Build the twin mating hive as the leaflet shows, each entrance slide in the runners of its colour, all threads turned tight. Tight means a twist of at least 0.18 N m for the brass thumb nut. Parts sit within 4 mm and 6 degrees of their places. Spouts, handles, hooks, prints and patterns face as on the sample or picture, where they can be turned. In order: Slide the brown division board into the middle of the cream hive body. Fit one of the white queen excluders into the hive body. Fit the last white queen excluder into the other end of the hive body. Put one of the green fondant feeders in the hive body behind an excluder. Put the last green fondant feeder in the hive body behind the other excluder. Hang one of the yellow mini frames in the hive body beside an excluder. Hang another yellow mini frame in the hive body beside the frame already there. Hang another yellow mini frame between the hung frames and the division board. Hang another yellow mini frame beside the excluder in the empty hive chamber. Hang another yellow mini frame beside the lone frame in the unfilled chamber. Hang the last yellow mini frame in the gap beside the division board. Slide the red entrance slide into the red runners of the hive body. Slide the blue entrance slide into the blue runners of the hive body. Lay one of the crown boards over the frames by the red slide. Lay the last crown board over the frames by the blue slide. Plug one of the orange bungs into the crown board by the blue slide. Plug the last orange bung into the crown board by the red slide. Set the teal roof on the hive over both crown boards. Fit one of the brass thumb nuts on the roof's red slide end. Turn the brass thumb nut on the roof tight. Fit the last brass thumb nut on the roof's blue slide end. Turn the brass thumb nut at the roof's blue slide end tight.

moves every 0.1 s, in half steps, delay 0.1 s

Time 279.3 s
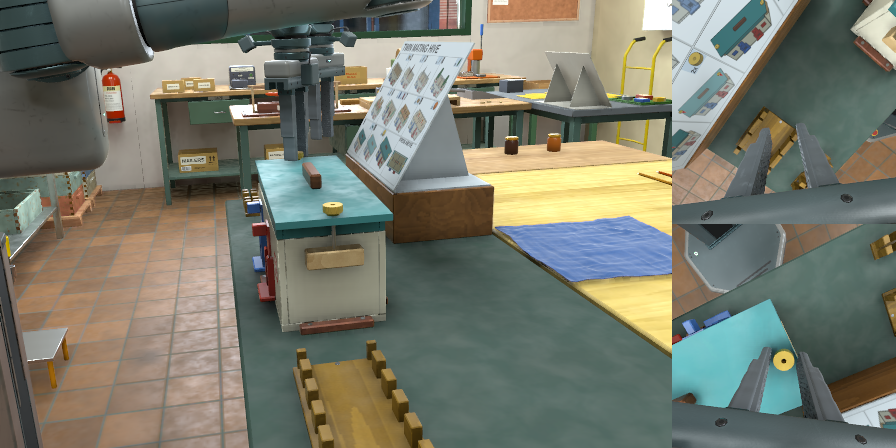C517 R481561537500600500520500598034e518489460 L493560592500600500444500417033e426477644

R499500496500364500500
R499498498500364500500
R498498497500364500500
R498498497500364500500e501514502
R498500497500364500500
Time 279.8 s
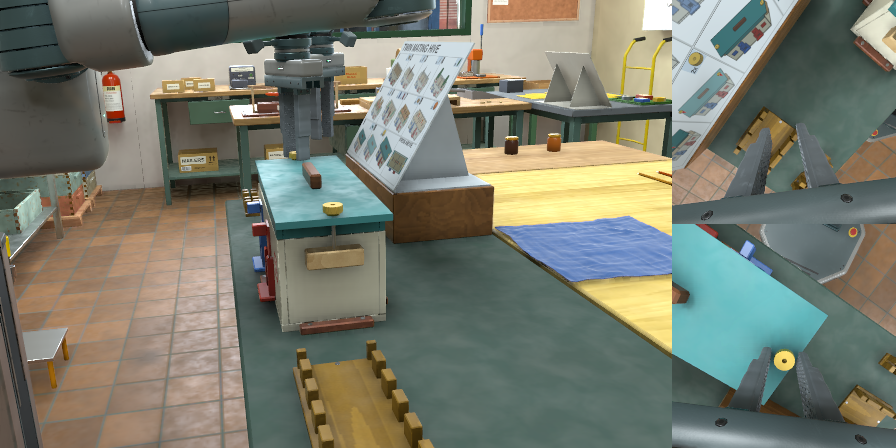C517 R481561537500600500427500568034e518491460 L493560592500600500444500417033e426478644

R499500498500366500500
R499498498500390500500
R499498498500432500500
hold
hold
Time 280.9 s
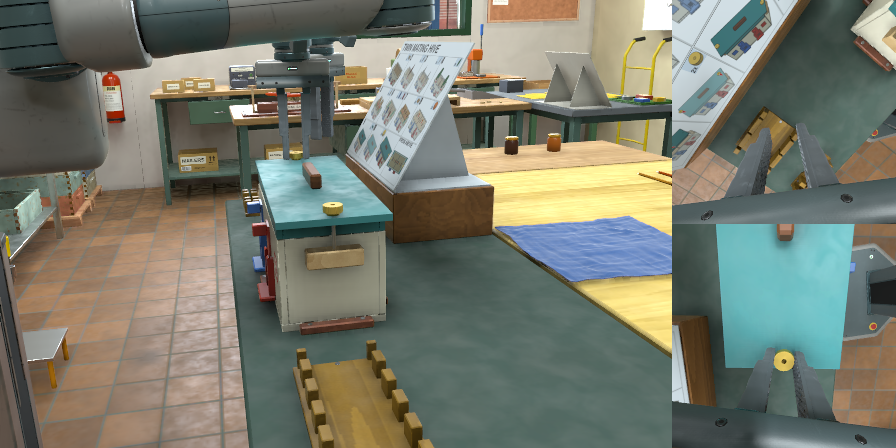C517 R481561537499600499400499495024e518493461 L492560592500600500444500417033e426477644

R498498497502544499500
R498498497500588500500e501490494
R498498497500622500500
R499498496500630500500
R499498496500630500500
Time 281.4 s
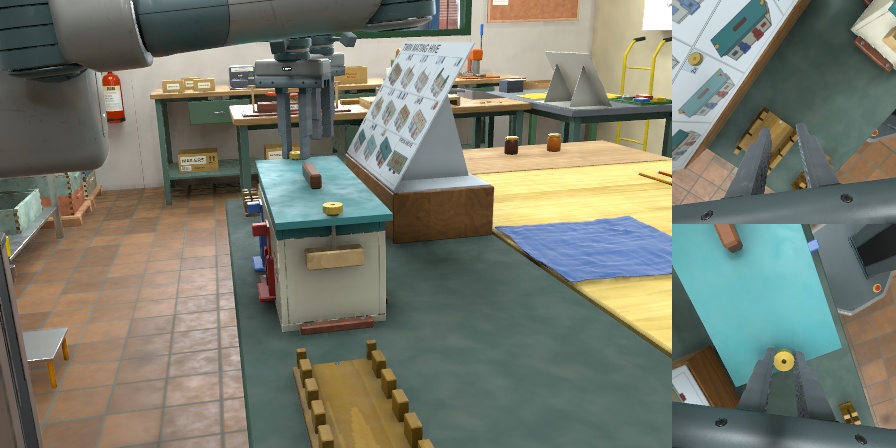C517 R481561537500600500415500552024e518492460 L493560592500600500444500417033e426478644

R499498496500632500500
R499500496500632500500e499486498
R500500497500632500500
R500500497500632500500
R500500497500632500500
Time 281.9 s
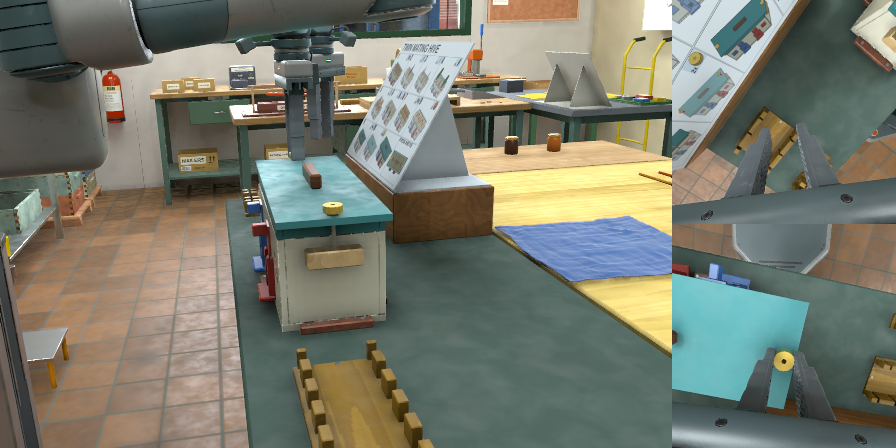C517 R481561537500600500486500599024e518489460 L492560592500600500444500417033e426477644

R500500497500632500500
R500500497500632500500e497484502
R499500496500632500500
R499500496500632500500
R499500496500632500500
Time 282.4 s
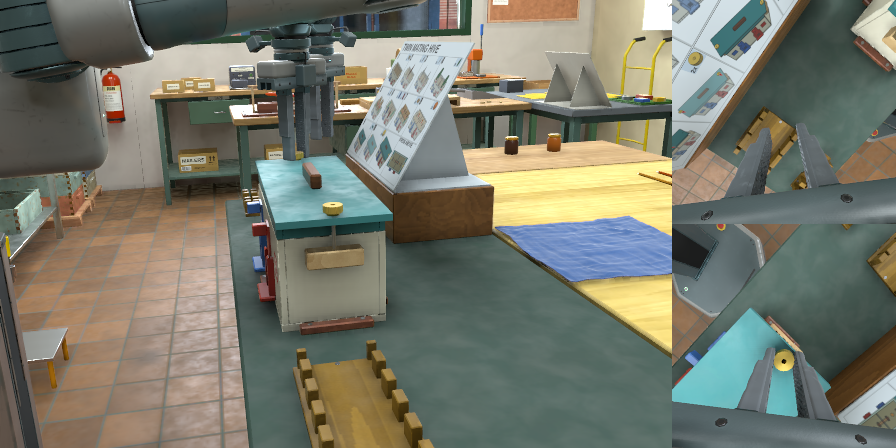C517 R481561537500600501581500559024e517485460 L492560592500600500444500417033e426478644

R499500496500632500500
R499500496500634500500e497484502
R499500496500634500500
R499500496500632500500
R499500496500632500500
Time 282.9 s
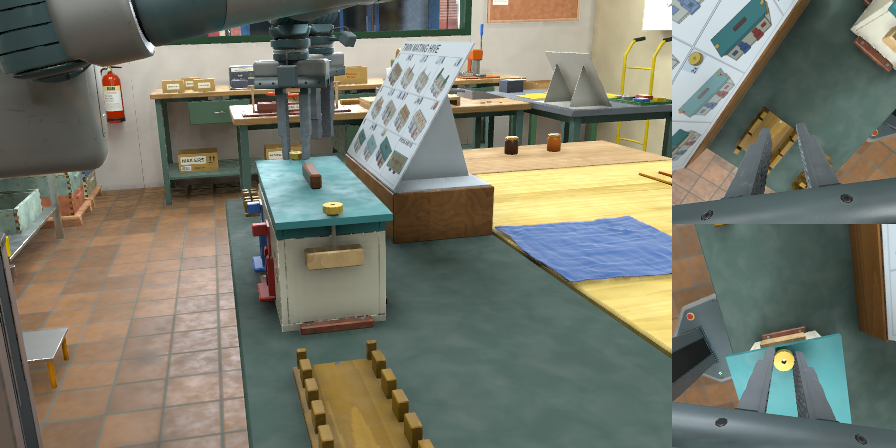C517 R481561537500600501596500474024e517483460 L493560592500600500444500417033e426477644

R499500496500632500500
R499502496500632500500e495482504
R499502496500632500500
R499502496500632500500
R499502496500632500500
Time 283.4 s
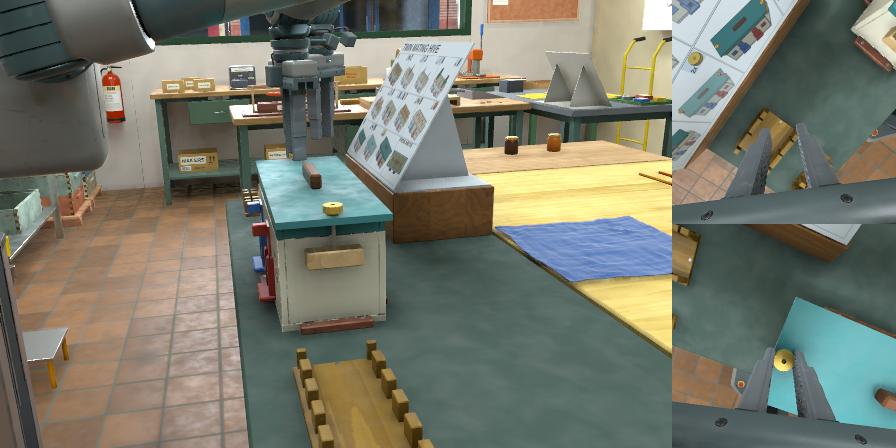C517 R481561537501600500532500405024e516479461 L492560592500600500444500417033e426478644

R499502496500632500500
R499502496500632500500e495480504
R499502496500626500500
R499502496500590500500
hold
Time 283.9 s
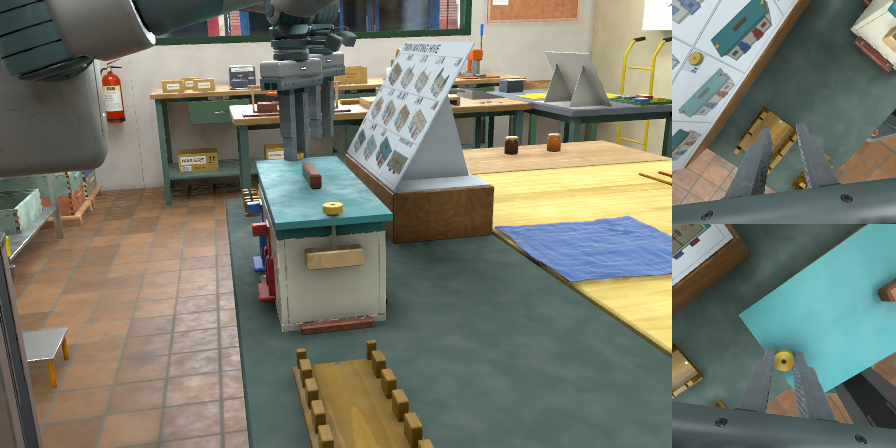C517 R481561537500600500435500424024e515473461 L492560592500600500444500417033e427477644

hold
hold
hold
R499502496500500500510
hold
hold
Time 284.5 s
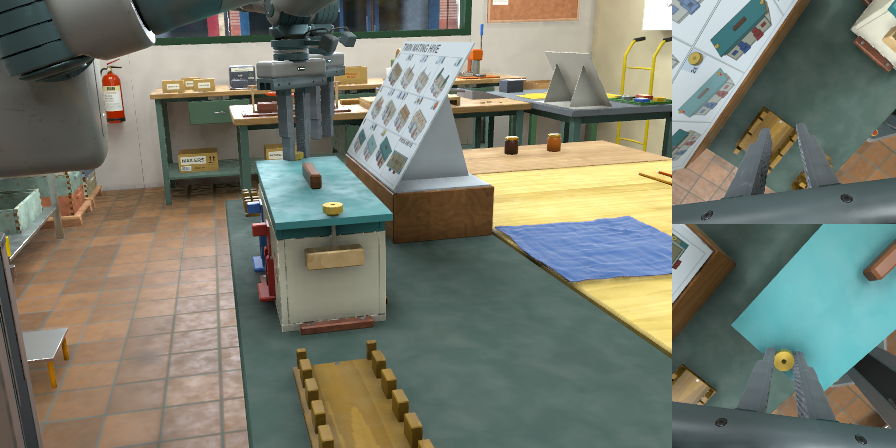C517 R481561537500600500431500428034e515473461 L492560592500600500444500417033e427477644

hold
R497498500500474500500
R497498500500430500500
R499498498500390500500
R499498498500370500500
